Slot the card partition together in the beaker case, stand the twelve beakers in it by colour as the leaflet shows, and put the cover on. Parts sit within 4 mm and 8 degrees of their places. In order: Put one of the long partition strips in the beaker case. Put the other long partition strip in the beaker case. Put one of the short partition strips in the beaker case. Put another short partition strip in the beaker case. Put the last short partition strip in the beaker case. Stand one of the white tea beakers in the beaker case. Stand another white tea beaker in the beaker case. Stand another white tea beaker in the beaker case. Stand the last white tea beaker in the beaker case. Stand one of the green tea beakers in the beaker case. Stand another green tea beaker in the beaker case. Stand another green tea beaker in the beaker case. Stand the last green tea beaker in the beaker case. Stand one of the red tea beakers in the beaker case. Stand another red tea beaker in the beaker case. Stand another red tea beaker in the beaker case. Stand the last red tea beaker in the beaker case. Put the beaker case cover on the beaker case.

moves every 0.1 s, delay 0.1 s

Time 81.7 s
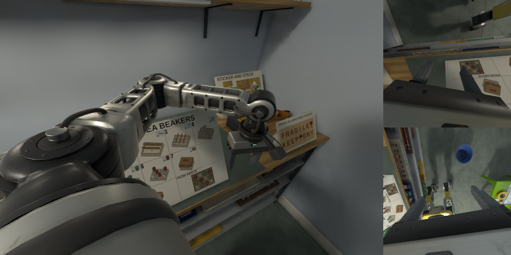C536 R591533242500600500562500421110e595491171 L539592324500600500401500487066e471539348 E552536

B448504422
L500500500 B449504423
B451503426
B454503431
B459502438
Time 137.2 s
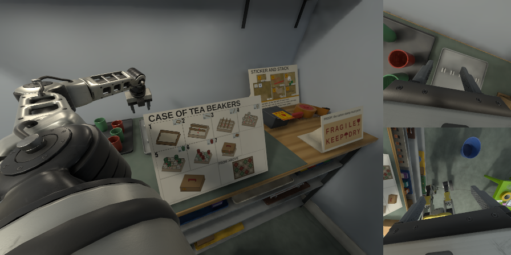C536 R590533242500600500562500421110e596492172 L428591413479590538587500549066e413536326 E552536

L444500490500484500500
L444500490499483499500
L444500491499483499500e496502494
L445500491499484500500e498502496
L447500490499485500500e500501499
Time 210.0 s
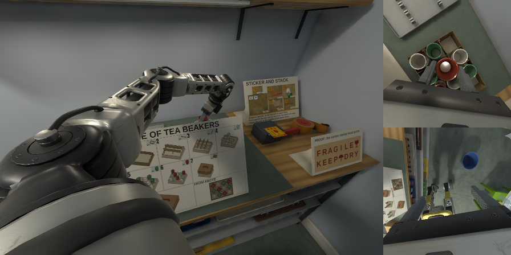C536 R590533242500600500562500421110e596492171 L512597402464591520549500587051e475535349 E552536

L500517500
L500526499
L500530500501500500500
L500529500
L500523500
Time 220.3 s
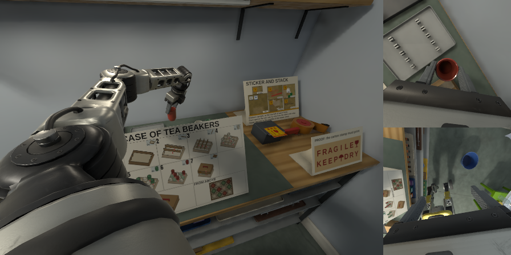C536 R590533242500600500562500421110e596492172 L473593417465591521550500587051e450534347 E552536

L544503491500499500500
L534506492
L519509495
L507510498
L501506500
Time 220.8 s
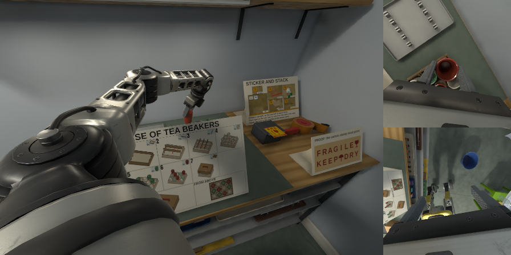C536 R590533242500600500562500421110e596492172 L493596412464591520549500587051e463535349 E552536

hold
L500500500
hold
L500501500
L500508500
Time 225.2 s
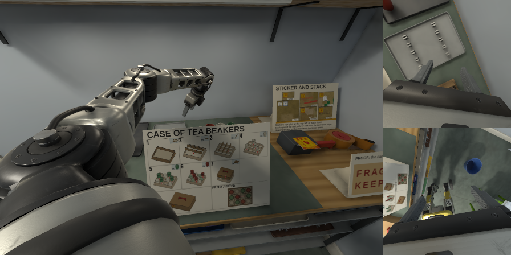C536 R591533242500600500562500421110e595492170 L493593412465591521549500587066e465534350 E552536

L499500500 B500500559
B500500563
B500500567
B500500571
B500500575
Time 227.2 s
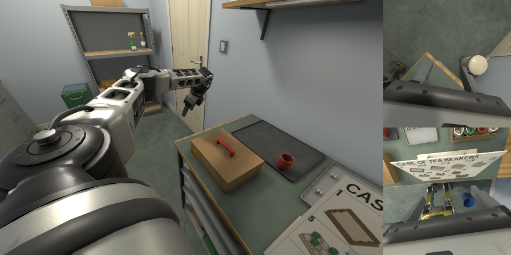C536 R590533243500600500562500421110e595492169 L492593412465591521549500587066e466534350 E552536

R500500499 B500500575
B500500572
B500500569
B500500565
L501500500 B500500560
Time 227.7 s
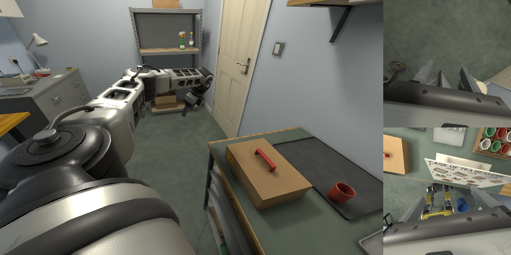C536 R590533242500600500562500421110e595492169 L492593412465591521549500587066e466534350 E552536

B500500556
B500500551
B500500547
B500500541
B500500536
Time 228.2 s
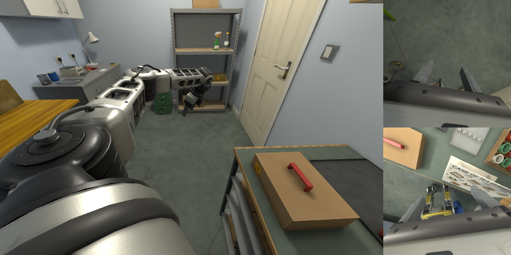C536 R590533242500600500562500421110e595492170 L493593412465591521549500587066e465534349 E552536

R500500499 L501500500 B500500530
B500500525
B500500519
L501499500 B500500513
R501500499 B500500507
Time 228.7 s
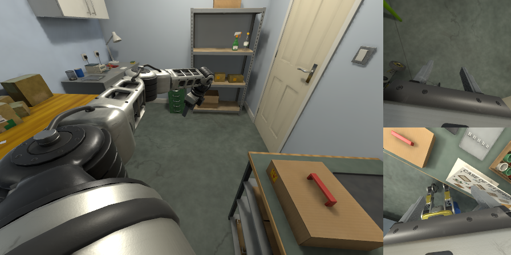C536 R590533242500600500562500421110e596492171 L493593412465591521549500587066e464534349 E552536

hold
L501500500
hold
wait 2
E495500
E478501
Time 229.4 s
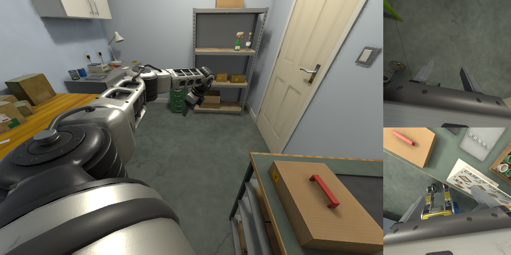C536 R591533242500600500562500421110e596492171 L493593412465591521549500587066e463534349 E552536

E452502
E421503
E391503
E366504
E348505
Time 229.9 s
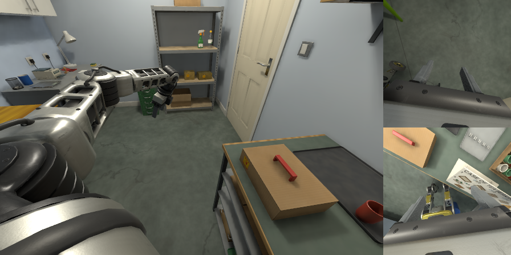C537 R583533267500600500581500442110e609492201 L443593404460591510523500597066e432534334 E536537

E338505
E336505
E342505
E356505
E378504
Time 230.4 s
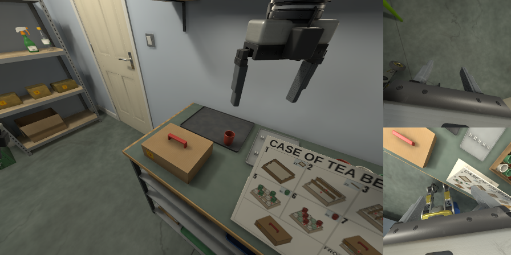C538 R528533317500600500598500521110e594491291 L332592304466591477443500582066e376533250 E488538

E406503
E439502
hold
hold
hold
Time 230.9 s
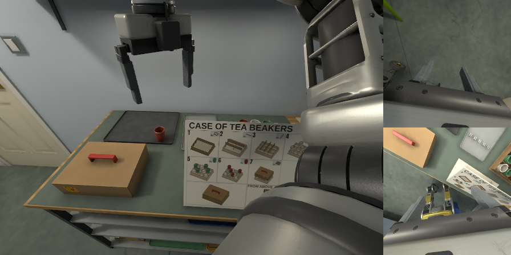C539 R484532320500600500576500565110e554491329 L317592217481591464411500546066e381533190 E460539

hold
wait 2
R500501501500500500460
R498506505501501500460
R495512511501502501464
R490522520502503502500
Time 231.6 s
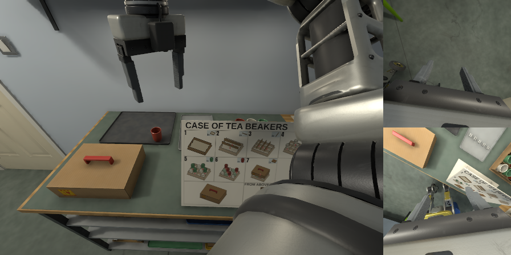C539 R482533321500600501576500565072e552491330 L317592215481591464411500545066e382533188 E459539

R487531528503505503500
R486537532504506503500
R485538533504506503500e493512508
R484538533504506503500e490511507
R484537534504506503500e489512507
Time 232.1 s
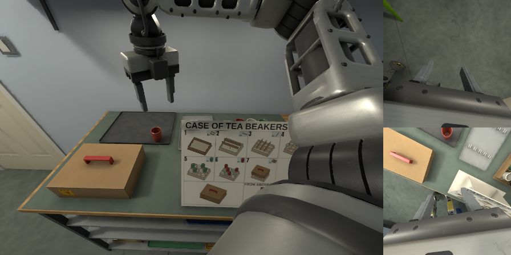C539 R475549335496600506581500558065e550498334 L317592215481591464411500545066e382533188 E459539

R485538534504506503500
R485538534505506503500
R484538533505506503500
R484537534505506502500
R485537534505506502500
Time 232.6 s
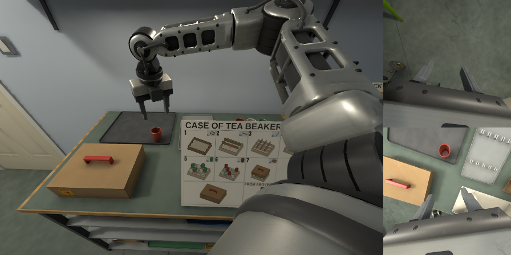C539 R467570353492599514587500549065e542506338 L317592215481591464411500545066e382533188 E459539

R485538534505506503500
R484538533505506503500e477518504
R484537534504506502500e475518502
R484536534504506502500
R485536532505506502500
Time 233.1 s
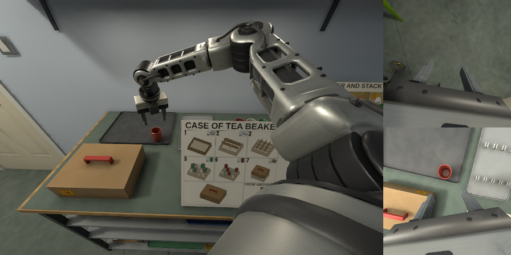C539 R459590371491597523592500539065e530516340 L317592215481591464411499545066e382533188 E459539

R488532527505505502500
R491527520503504502500
R494519511
R497513504501501501500
R499506501
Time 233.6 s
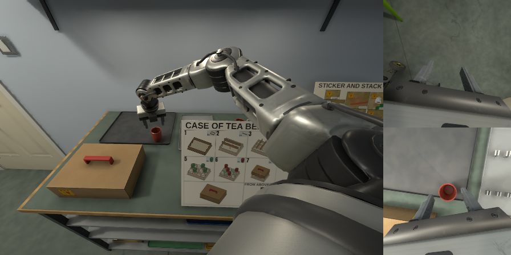C539 R454606384491595529595500532065e520527340 L317592215481591464411500545066e382533188 E459539

R500502500
hold
hold
R500505500
R500510500
R500516500
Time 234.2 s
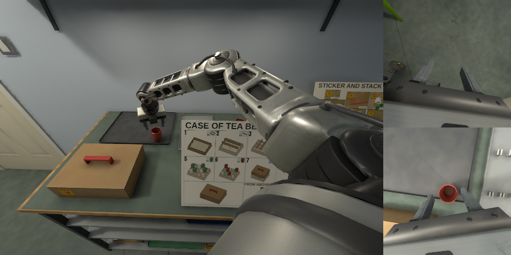C539 R453608384490595529595500531065e519528340 L317592215481591464411500545066e382533188 E459539

R500517500
R500515500
R500509500
R500505500
hold
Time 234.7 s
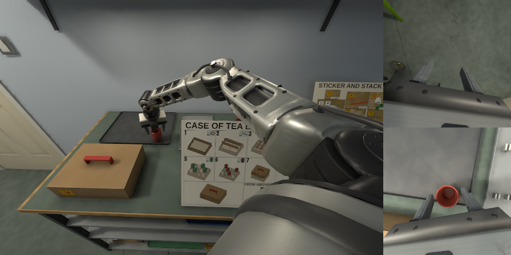C539 R453615384490595529595500531065e518533339 L317592215481591464411500545066e382533188 E459539

hold
hold
R500499500500500500482
hold
R500500500
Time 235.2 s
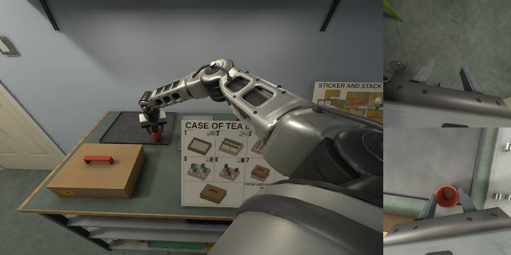C539 R453616384490595529595500531050e518533339 L317592215481591464411500545066e382533188 E459539

hold
R500500500500500500496
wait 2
R500491500
R500481500
R500465500
R501454501
R508454509500501500500
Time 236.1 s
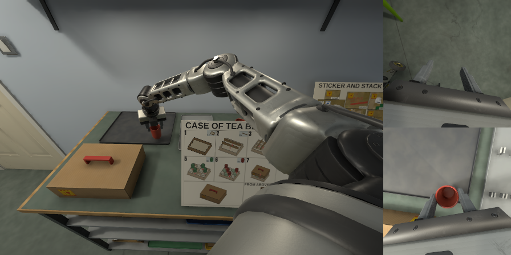C539 R453608384490595529595500531050e519529340 L317592215481591464411500545066e382533188 E459539

R516463519500502500500
R526479531500504500500e512492502
R533492539500505500500
R539500540500505500500
R542501538500505499500
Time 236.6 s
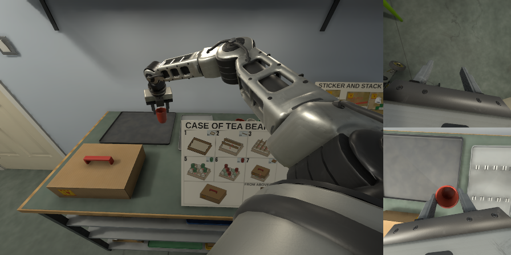C539 R463592396491595530596500526050e526522341 L317592215481591464411500545066e382533188 E459539

R544500535500506499500
R545500532500506500500
R548500528501506500500
R550499525501506500500
R552499522500506500500
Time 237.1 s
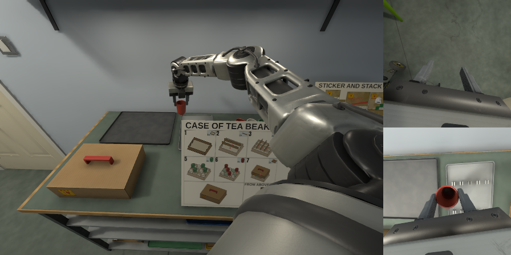C539 R487592414495595530599500516050e534526342 L317592215481591464411500545066e382533188 E459539

R552500519500506500500
R553500516500507500500
R554500513500507500500
R555500510500507500500
R555500507500507500500
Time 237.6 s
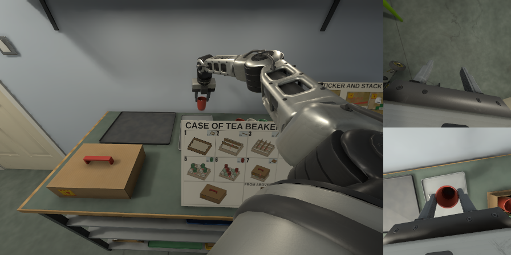C539 R515592424498595531600500504050e546528342 L317592215481591464411500545066e382533188 E459539

R556499504500507499500
R556499502500507499500
R556499499500507500500e527497492
R556500497500507500500
R555500494500508500500
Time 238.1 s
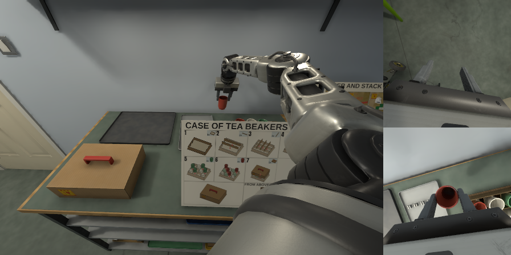C539 R545592426503595530600500492050e560529340 L317592215481591464411500545066e382533188 E459539

R555500492500508500500
R555499490500509500500
R555499488500509500500
R554499486500510500500
R554500483500510499500
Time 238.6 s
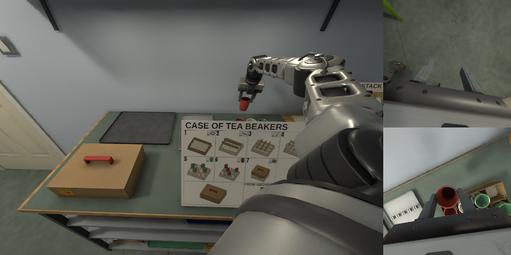C539 R575592422507595530597500476050e575529334 L317592215481591464411500545066e382533188 E459539

R552500480500512499500
R551500478500514500500
R547500475500516500500
R540500474500518500500
R528499476500519500500
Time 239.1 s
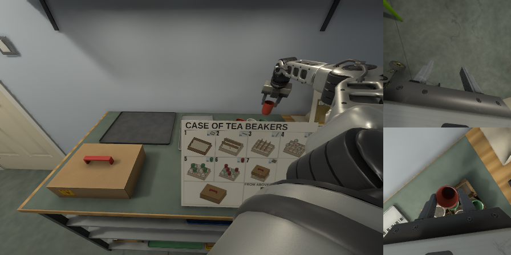C539 R602592411514595527589500454050e589531324 L317592215481591464411500545066e382533188 E459539

R517500479500519500500
R507502485500516499500
R502505490500513499500
R500509495500508500500
R500511498
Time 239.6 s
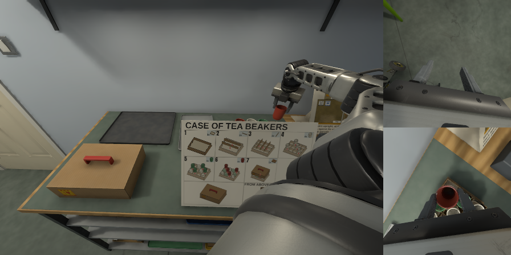C539 R611593401522595522570500429050e596534317 L317592215481591464411500545066e382533188 E459539

R500507499
hold
hold
hold
R500508501
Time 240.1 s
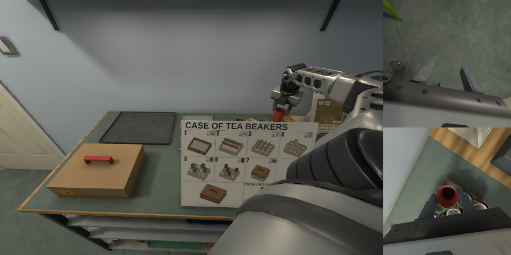C539 R611596400523595521569500427050e596534317 L317592215481591464411500545066e382533188 E459539

R500518502
R500526501
R500530500
R500529500
R500524500
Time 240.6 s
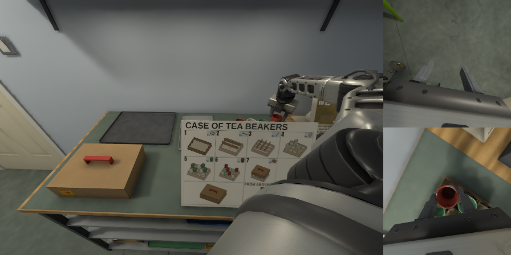C539 R611608401523595521569500427050e593534320 L317592215481591464411500545066e382533188 E459539

R500517500
R500511500
R500505500
hold
hold
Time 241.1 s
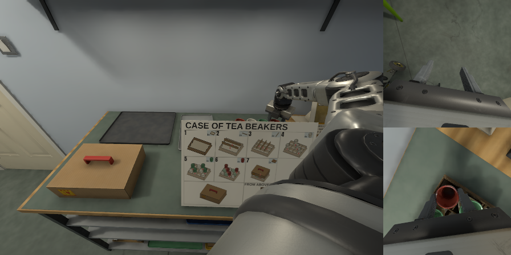C539 R611615401523595521569500427050e590534323 L317592215481591464411500545066e382533188 E459539

R500500500500500500516
hold
hold
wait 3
R500491500
R499481500
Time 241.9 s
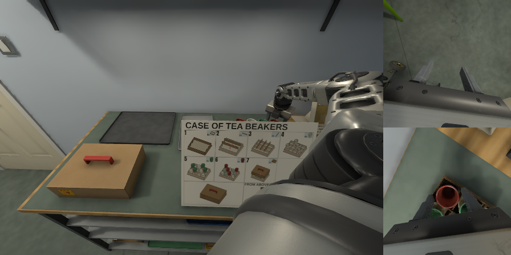C539 R611615401523595521569500427066e590534323 L317592215481591464411500545066e382533188 E459539

R499466499
R495456499
R480460496499502501500
R463473493498504502500
R451487491497506503500
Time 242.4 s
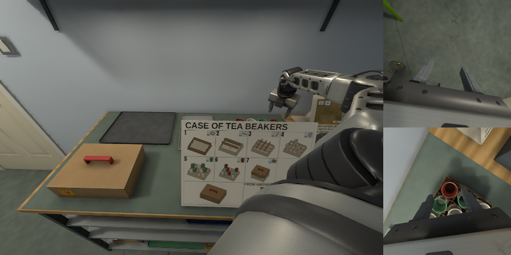C539 R607598400522595521568500427066e595534318 L317592215481591464411500545066e382533188 E459539

R446496489497506503500
R445500488497506503500
R445501488497506504500
R444501487497507504500
R444501487497507504500
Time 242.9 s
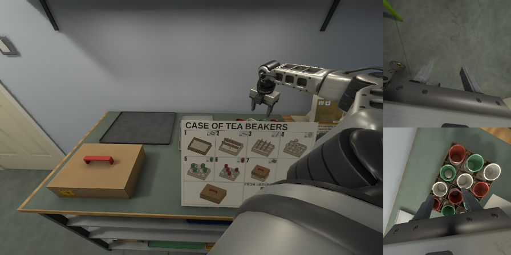C539 R580594394519597514560500420066e594533319 L317592215481591464411500545066e382533188 E459539

R445501487497506504500
R445500487498506504500
R445500486498506504500
R445500485498506504500
R445500486498506504500
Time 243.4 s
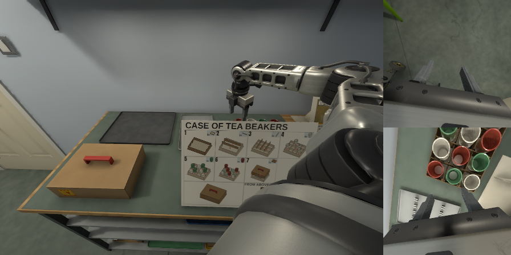C539 R550595387514599508550500413066e587531326 L317592215481591464411500545066e382533188 E459539

R445500486498506504500
R445501485498506504500e474494515
R445500485498506504500
R445499485498506504500
R446500484498506504500
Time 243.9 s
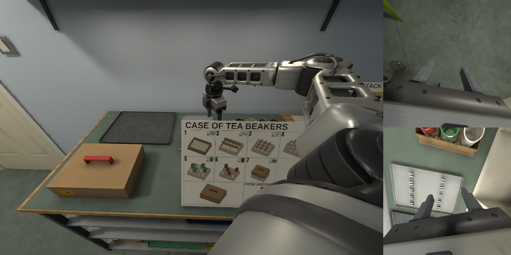C539 R521594379508600503540500408066e574529335 L317592215481591464411500545066e382533188 E459539

R446500483499506504500
R446500483499506504500
R445500483499506504500
R446500483499506504500e464498508
R446500482499506505500e464497506
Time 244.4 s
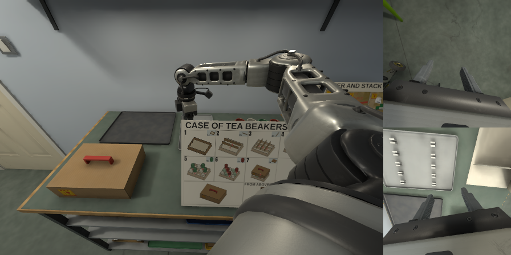C539 R492594370501600500529500404066e556529341 L317592215481591464411500545066e382533188 E459539

R447500481499506505500e464498504
R447500480499506504500
R447500480499505504500
R447500479500505504500
R448500478500506504500
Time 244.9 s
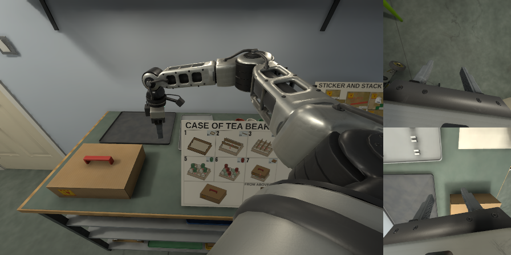C539 R463595359494600498519499402066e536528343 L317592215481591464411500545066e382533188 E459539

R448500477500506504500
R448500477500505505500
R449500476500505504500
R450499475500506504500
R451499473500506504500
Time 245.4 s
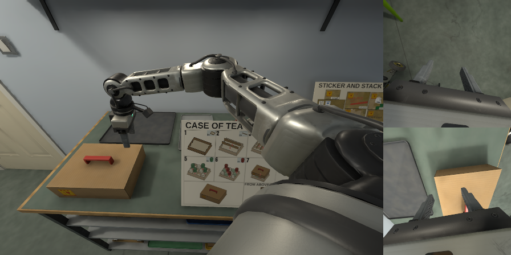C539 R435595347487599499508500400066e514530338 L317592215481591464411500545066e382533188 E459539

R453500473500505504500
R458501476500504504500
R466502480500504504500
R480506487
R492509495
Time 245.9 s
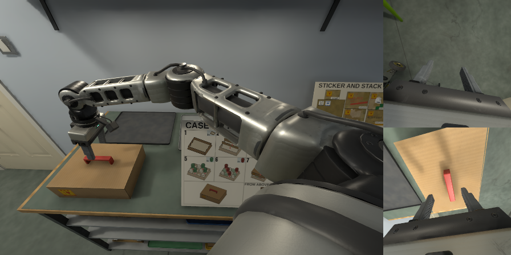C539 R412595334480598500499500400066e495533328 L317592215481591464411500545066e382533188 E459539

R498507500
hold
hold
hold
R500507500500501500500
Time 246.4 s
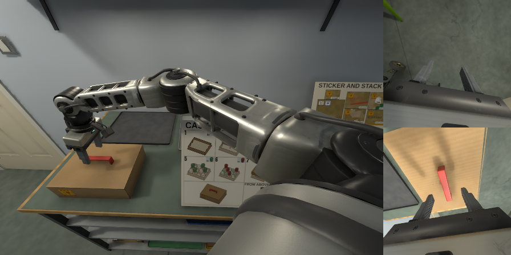C539 R410598332479598500498500400066e493534326 L317592215481591464411500545066e382533188 E459539

R500514500
R500520500
R500521500
R500519500
R500514500
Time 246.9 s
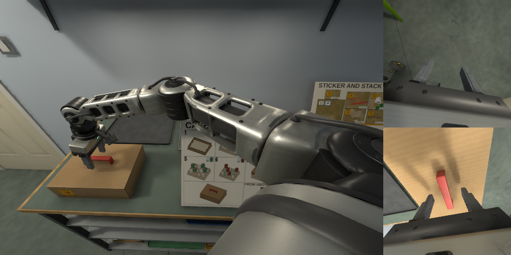C539 R410606332479598500498500400066e492538325 L317592215481591464411500545066e382533188 E459539

R500507500
hold
R500500500
hold
R500500500500500500460
R500500500500500500460
R500500500500500500460
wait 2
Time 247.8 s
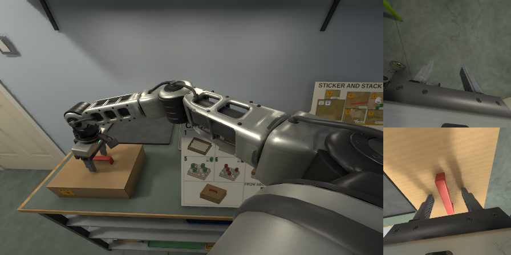C539 R410609332479598500498500400066e492540325 L317592215481591464411500545066e382533188 E459539

R500500500500500500460
R500500500500500500474
hold
hold
hold
R500500500
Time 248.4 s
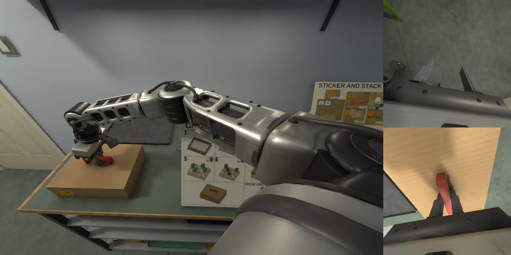C539 R410609332479598500498500400017e492540325 L317592215481591464411500545066e382533188 E459539

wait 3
R500496500
R500492500
R500485500
R500478500
R500468500
